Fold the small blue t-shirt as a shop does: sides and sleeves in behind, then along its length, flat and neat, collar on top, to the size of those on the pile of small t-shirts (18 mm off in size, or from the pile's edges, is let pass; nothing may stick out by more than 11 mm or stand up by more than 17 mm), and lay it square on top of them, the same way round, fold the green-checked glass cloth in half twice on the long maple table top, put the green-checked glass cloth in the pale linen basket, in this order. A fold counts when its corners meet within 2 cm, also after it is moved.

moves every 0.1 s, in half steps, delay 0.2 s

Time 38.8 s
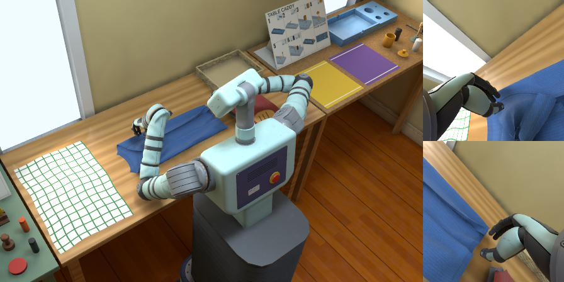C546 R525847636498600502441497581031t513518604i518561605m503561605e614804628 L444850593499600500586501450010t513472604i518449605m503450605e458852522

hold
L500496497
hold
hold
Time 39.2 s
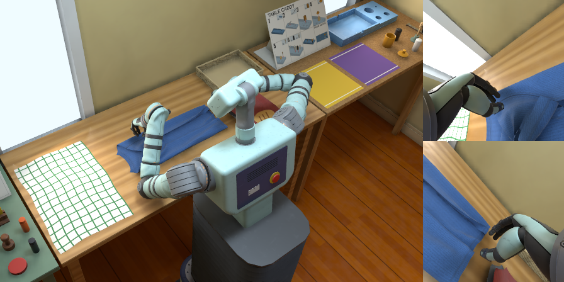C546 R525846635500600500441500581031t513518604i518561605m503561605e613803628 L444850593500600500587500451010t513472604i518449605m503450605e458852523

L500496497
L499496496
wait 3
L501496499e476488498
Le442470488
Le419450482
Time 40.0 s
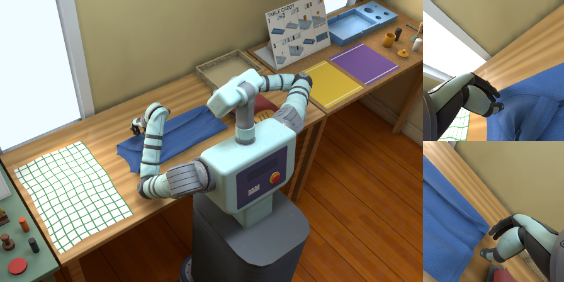C546 R525846635500600500441500581031t513518604i518561605m503561605e613803628 L443850593500600500587500451010t513472604i518449605m503450605e458852523

Le410434482
R500496497e499494501 L500496497e412418484
Le418408488
Le430400491
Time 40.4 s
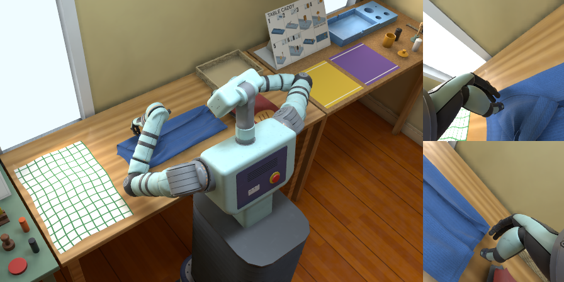C546 R525846635500600500441500581031t513518604i518561605m503561605e613803628 L444850593499600500587501451010t513472604i518449605m503450605e443843520

Le442398496
L500494497e465426500
Le487470501
hold
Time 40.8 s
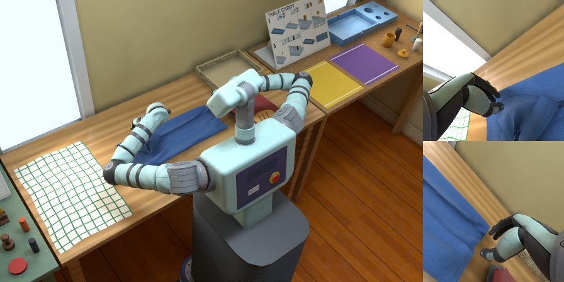C546 R525846635500600500441500581031t513518604i518561605m503561605e614802628 L443851593499600500587501451010t513472604i518449605m503450605e427821518

hold
R499496499t500499500 Lt500501500i500499500m500499500
R493498504499500499500t500494500i500506500m500506500 L504496499500498497500t500507500i500494500m500493500
R485498511494500497500t500488500i500512500m500512500 L508496503497496494500t500512500i500488500m500488500
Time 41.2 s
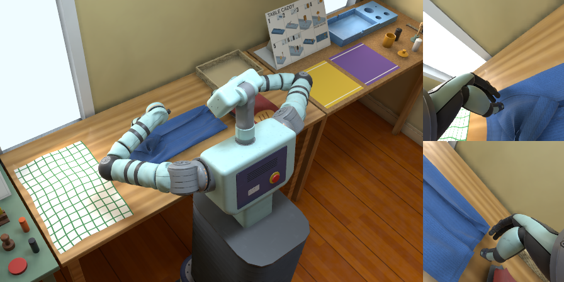C546 R525846635500600500441500581031t513518604i518561605m503561605e613802628 L443850593500600500587500451010t513472604i518449605m503450605e425817518

R477498519492500494500t500487500i500513500m500514500 L514498506495496491500t500516500i500484500m500487500
R471500524490500493500t500490500i500509500 L518498508495494488500t500518500i500482500m500485500
R469502526490500493500 L517498506496492487500t500515500i500486500m500485500
R472502523489500491500 L518498505495492486500
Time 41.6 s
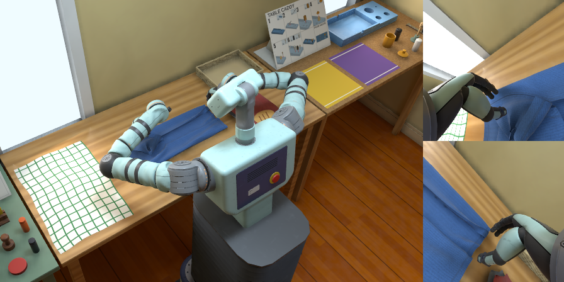C546 R521847639504600495441506581054t513507605i518573606m503573605e610803630 L446850594505600497589494454035t513484604i518436606m503437605e426817520

R474504519489500491500 L518498505495494486500
R475506517489500491500 L517500504495494486500
R480508516489500491500 L517500504495492486500
R482508513488500492500 L514502503493492487500
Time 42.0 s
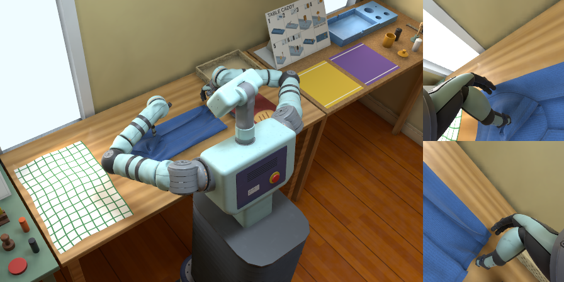C546 R515848644511598486442518580060t513503604i518575606m503576605e601804632 L450851596516599494590483459059t513496604i518425606m503425605e428815524

R487510509488500492500 L514504501493492487500
R491510505490500493500 L513504499495492486500
R496512504493500493500 L511504498496494487500
R497516500493500495500 L511508498498496491500
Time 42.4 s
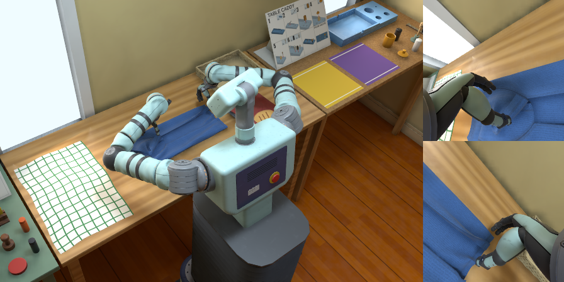C546 R512851647517596476444529577060t513503604i518575606m503576605e593805633 L453852597527596490590472466060t513497604i518425606m503425605e429814526

R500522497496500498500 L510516496499498496500
R502526496 L510522496499500499500
R504522496 L509522495
R504514496 L506516495e509522498
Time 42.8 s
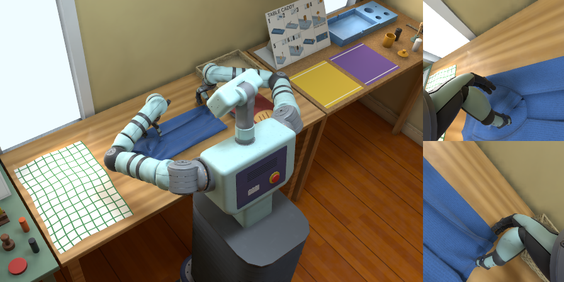C546 R511856647520594472445534576060t513503604i518575606m503576605e590807632 L456855596532594489589466469060t513497604i518425606m503425605e429816527

R502506496
hold
hold
hold
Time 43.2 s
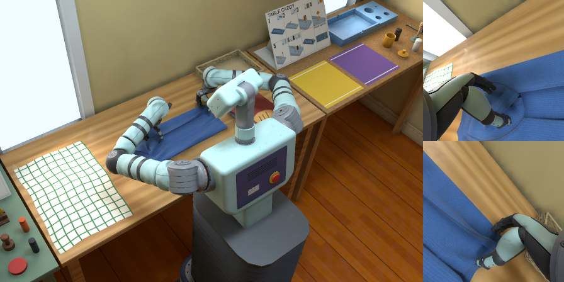C546 R512859647520594472445534576060t513503604i518575606m503576605e591809632 L457859596532594489589466469060t513497604i518425606m503425605e431819526

R503496494 L507498496
R506498492 L514498495
R510498488 L520496492
R512498484 L526496493
R512498481 L529498493
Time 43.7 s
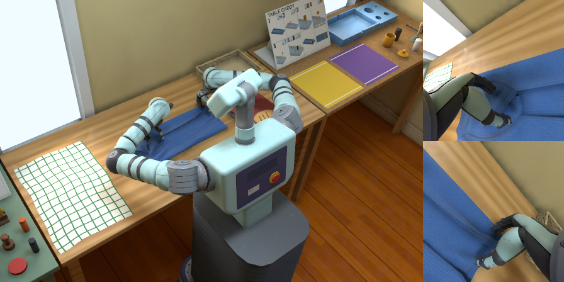C546 R513859646520594472445534576060t513503604i518575606m503576605e592809632 L459859596532594489589466469060t513497604i518425606m503425605e431819527

R512498481 L530498491
R513498482 L530498491
R513498482 L529498490
R514498479 L529498490
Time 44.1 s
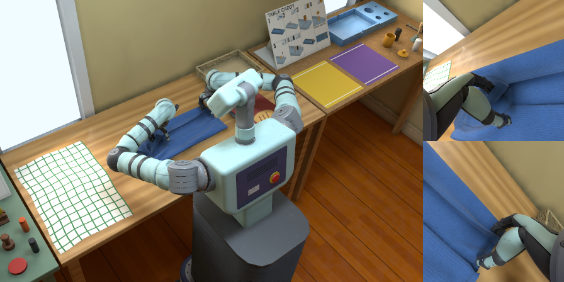C546 R515860642520594473445534576060t513503604i518575606m503576605e594809632 L465859594532594489589466469060t513497604i518425606m503425605e431818528

R514496479 L529496490
R513496482 L529498490
R512496481 L529498490e509506510
R512496481 L527498491e509504510
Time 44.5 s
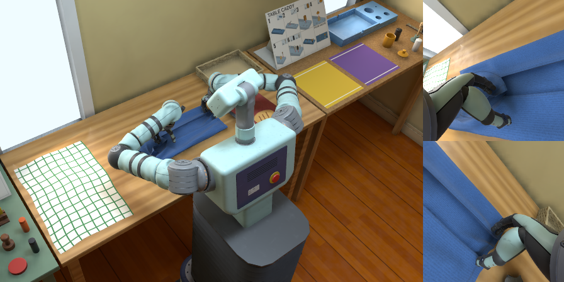C546 R518860638520594473445534576060t513503604i518575606m503576605e598808631 L471859592532594489589466469060t513497604i518425606m503425605e432817530

R513496482 L527498491e505490512
R511496485 L522498491e502484511
R508496488 L516498494e500486508
hold
